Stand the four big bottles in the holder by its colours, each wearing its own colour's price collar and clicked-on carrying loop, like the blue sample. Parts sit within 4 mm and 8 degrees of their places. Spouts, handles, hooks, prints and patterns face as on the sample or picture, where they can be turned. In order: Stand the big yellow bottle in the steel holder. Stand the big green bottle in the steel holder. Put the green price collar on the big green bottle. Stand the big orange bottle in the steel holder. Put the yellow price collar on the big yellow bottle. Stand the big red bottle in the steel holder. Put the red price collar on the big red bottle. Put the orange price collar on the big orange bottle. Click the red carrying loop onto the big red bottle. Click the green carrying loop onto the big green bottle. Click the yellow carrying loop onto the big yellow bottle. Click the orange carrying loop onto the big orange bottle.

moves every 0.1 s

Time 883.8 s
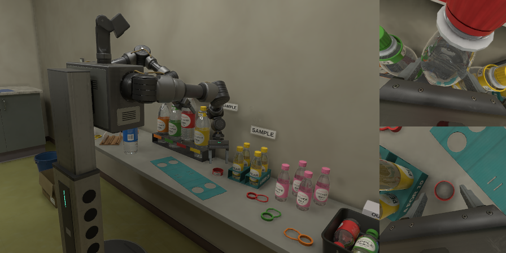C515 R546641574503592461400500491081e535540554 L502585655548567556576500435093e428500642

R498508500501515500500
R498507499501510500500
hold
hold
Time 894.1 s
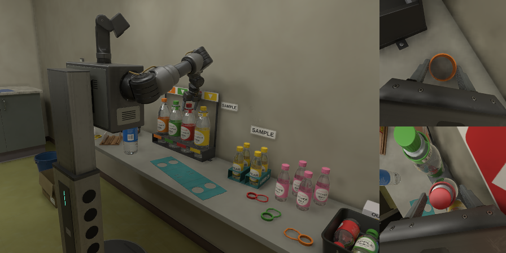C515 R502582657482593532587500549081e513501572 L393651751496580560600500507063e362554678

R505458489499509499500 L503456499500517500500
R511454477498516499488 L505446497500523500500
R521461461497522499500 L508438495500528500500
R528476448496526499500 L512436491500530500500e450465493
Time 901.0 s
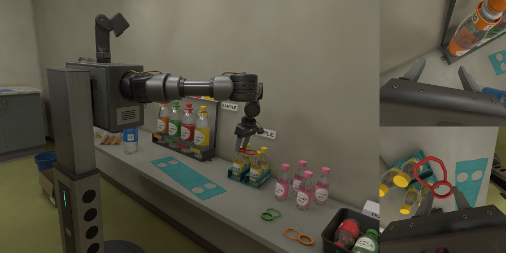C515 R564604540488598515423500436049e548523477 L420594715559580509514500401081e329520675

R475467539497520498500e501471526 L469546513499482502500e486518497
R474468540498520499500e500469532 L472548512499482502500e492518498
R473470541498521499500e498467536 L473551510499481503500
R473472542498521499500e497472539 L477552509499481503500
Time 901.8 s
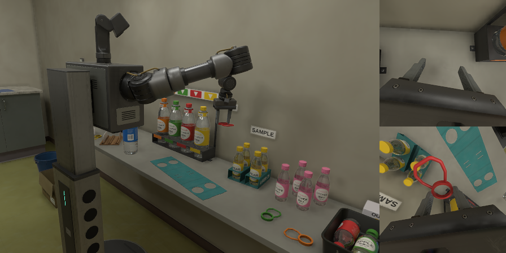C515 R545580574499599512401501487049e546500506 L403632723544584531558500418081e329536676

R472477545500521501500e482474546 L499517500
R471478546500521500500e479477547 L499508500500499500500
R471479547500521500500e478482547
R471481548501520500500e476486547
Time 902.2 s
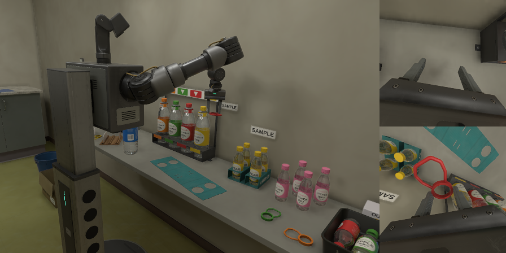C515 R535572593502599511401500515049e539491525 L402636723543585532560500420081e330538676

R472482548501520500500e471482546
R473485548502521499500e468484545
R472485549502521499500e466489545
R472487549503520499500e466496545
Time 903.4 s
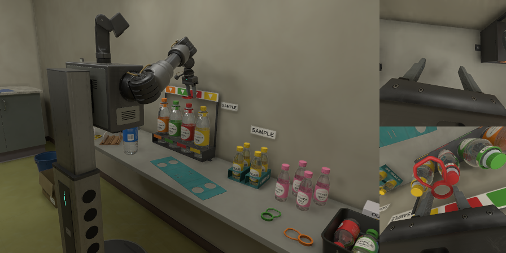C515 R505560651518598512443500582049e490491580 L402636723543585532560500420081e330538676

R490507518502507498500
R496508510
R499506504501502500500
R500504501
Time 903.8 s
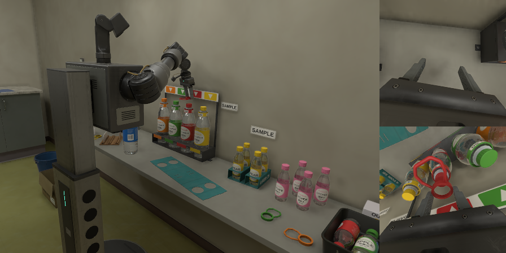C515 R503563656521597513448500586049e482497586 L402636723543585532560500420081e330538676

hold
hold
hold
R500506500
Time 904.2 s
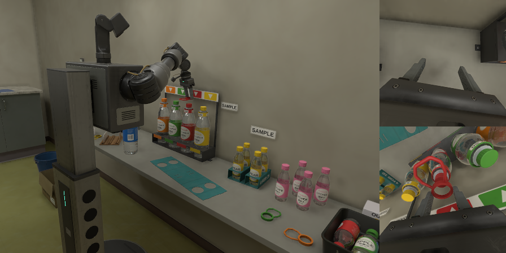C515 R503563656521597513448500586049e482497586 L402636723543585532560500420081e330538676

R500512499
R500515499
R500513500
R500511500
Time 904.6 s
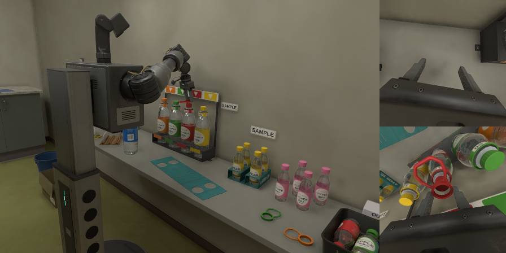C515 R503568656521597513448500586049e485499586 L402636723543585532560500420081e330538676

R499509500
R500507500
R500506499
hold
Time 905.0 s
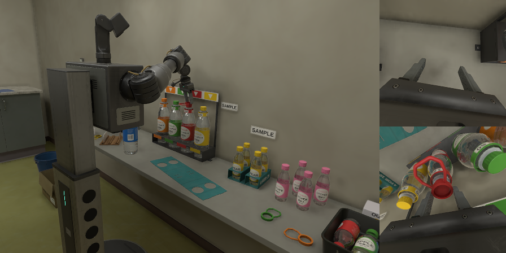C515 R503571656521597513448500586049e486501586 L402636723543585532560500420081e330538676

hold
R500500500
hold
hold
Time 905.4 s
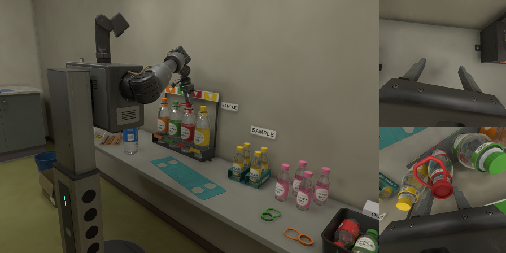C515 R503572656521597513448500586049e486501586 L402636723543585532560500420081e330538676

R500508500
R500515500
R500515499
R500510500500500500510
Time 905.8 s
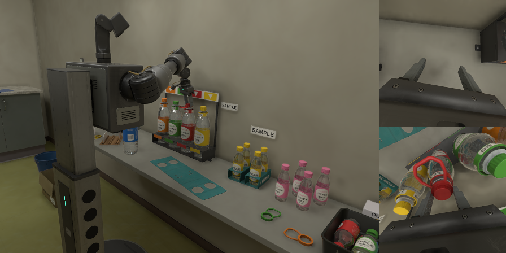C515 R503576656521597513448500586049e487503586 L402636723543585532560500420081e330538676

R500505500500500500508
hold
hold
R500498500
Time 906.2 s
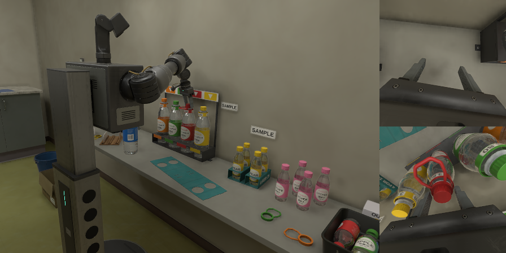C515 R503577656521597513448500586057e488504587 L402636723543585532560500420081e330538676

R502494501
R503490502e493493500
R503492501e494495501
Re496498501
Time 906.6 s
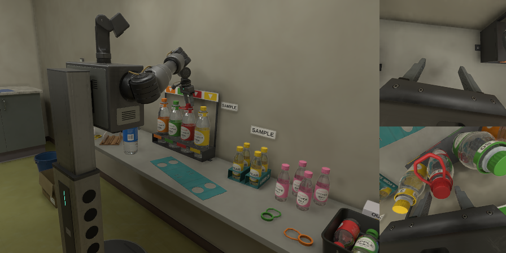C515 R503575657521597512448500586057e486502587 L402636723543585532560500420081e330538676

R501499500
hold
R501500500500500500485
hold
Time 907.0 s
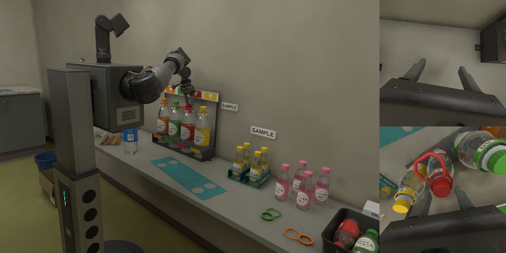C515 R504575657521597513448500586057e486503587 L402636723543585532560500420081e330538676

hold
hold
R500500499
R500503499
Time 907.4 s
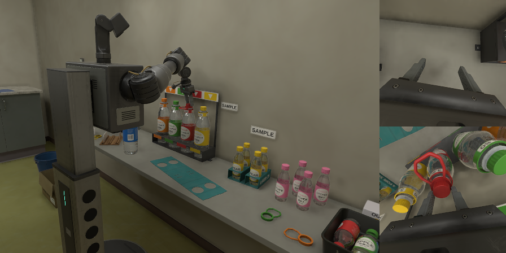C515 R504575657521597512448500586042e486503587 L402636723543585532560500420081e330538676

R500507499
R500512500
R500515500
R500518500
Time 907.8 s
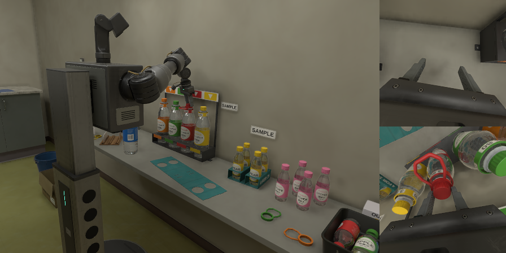C515 R504576657521597513448500586042e487503587 L402636723543585532560500420081e330538676

R500521500
hold
hold
R501521501
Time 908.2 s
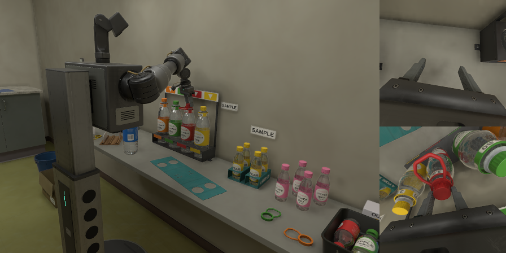C515 R503576657522597514449500586042e487504587 L402636723543585532560500420081e330538676

hold
hold
R500509500498500502500
R501496499
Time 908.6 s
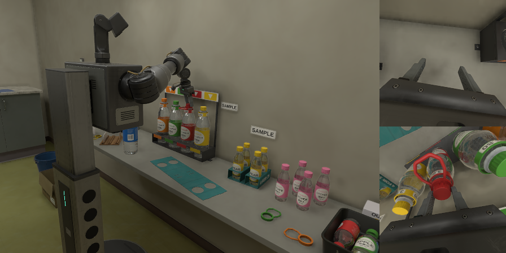C515 R503576657522597513449500586042e486504587 L402636723543585532560500420081e330538676

R504479496497499503500
R507464487497499505515
R513468470496498507500e527470480
R520485454495497509527e552471469
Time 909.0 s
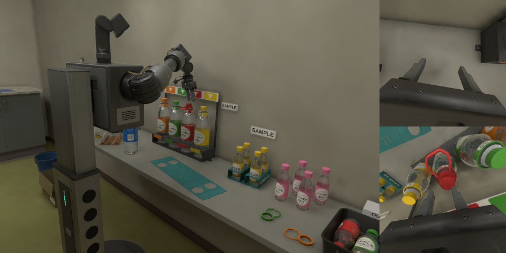C515 R506566652516598509447500585047e489497583 L402636724543585531560500420081e330538676

R527502445493496510500e561477462
R529511445493496510500e557485462
R527516446493496510500e552494464
R524517447493496509500e547501465
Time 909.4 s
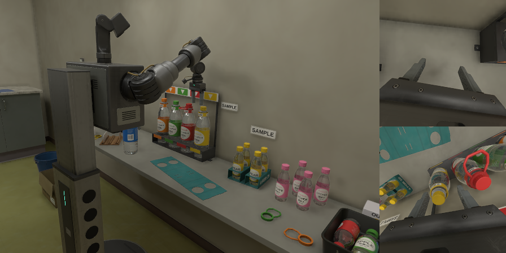C515 R516569630502600502443500582069e511490567 L403636723543585532560500420081e330538676

R524518447493497508500
R525519447493497508500
R526520447493496508500
R527521448494496507500
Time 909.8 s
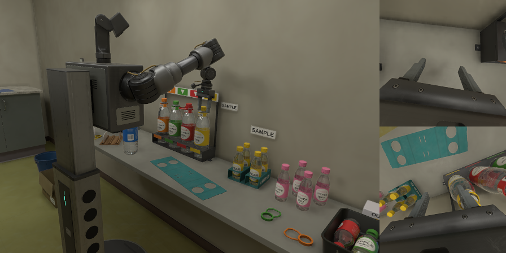C515 R524576609491599493439500579069e527493553 L402636723543585532560500420081e330538676

R526521448494496506500e528509467
R525521449494496506500e524508469
R524520449495496505500e522508469
R525521449495497505500
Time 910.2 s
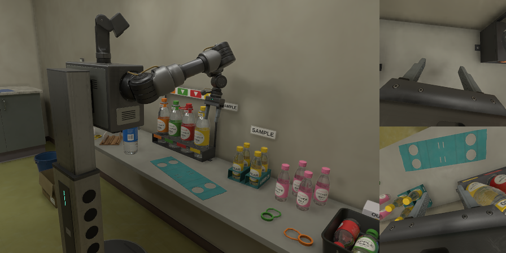C515 R533585589484598486434500576069e537497540 L402636723543585532560500420081e330538676

R526522449495497505500
R526522449495497504500
R526523449496496504500
R525523450496496503500e513511473
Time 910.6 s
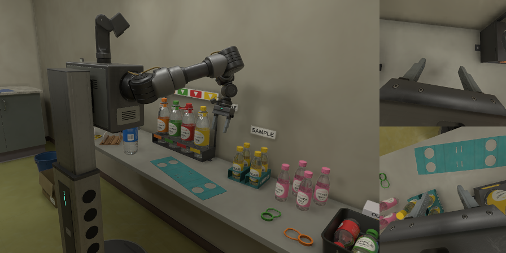C515 R543593568478595479431500573069e544502527 L402636723543585532560500420081e330538676

R525523450496496503500e511510474
R525523450497496502500e510510475
R526524450497496502500e511515472
R526524450497496502500
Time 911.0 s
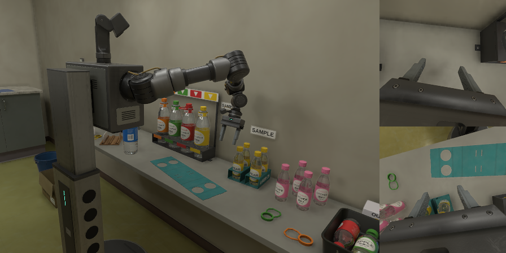C515 R552603548476593474427500569069e547507516 L402636723543585532560500420081e330538676

R526525450498497502500
R525525450498497501500
R525525451499496500500
R525525451499496500500
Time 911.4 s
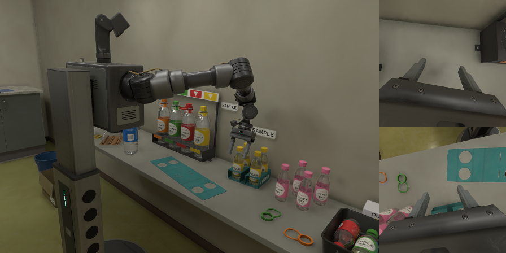C515 R561613528475592471424500565069e550514506 L402636723543585532560500420081e330538676

R525526451499496500500
R525526451499496500500e504523474
R525527452500496499500e503527472
R525527451501496499500e501528472
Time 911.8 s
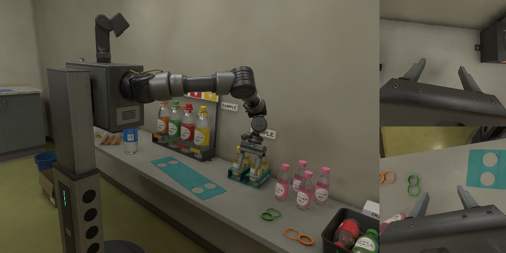C515 R569622511476592469421500561069e551522496 L402636723543585532560500420081e330538676

R525527451501497499500e500528474
R525528452501497499500e499528479
R524529453e499528486
R523529455e497529492
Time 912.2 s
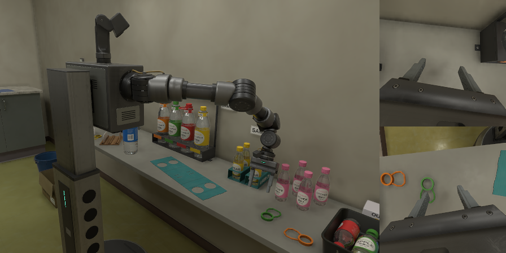C515 R579634489478592469418500558069e551534488 L402636723543585532560500420081e330538676

R520527462500499499500e496529496
R516524470e496528501
R510519482
R505513490
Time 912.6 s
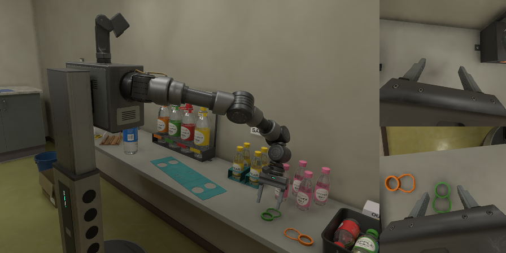C515 R585644476478593469418500557069e550545488 L402636723543585532560500420081e330538676

R502507497
hold
hold
hold
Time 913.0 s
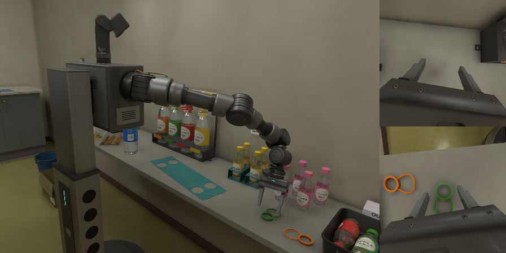C515 R585646475479593469418500557069e550546489 L402636723543585532560500420081e330538676

R499512499
R498522497501500500500
R497524497
R499517498e496518504
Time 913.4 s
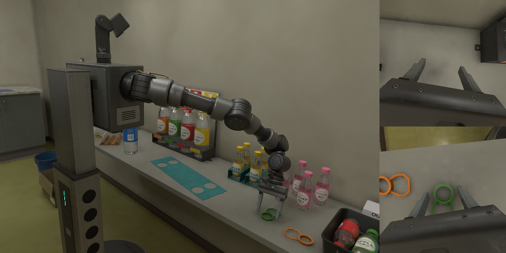C515 R584653474478593470418500557069e549551490 L402636723543585532560500420081e330538676

R499509499
hold
hold
R500500500500500500470
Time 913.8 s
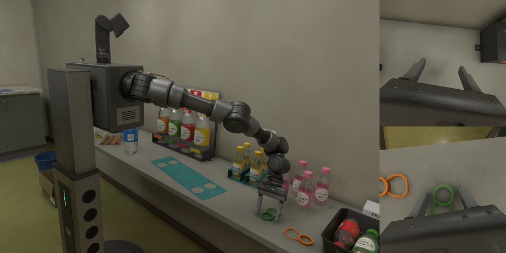C515 R584654474479593470418500557069e548554491 L402636723543585532560500420081e330538676

hold
hold
hold
hold
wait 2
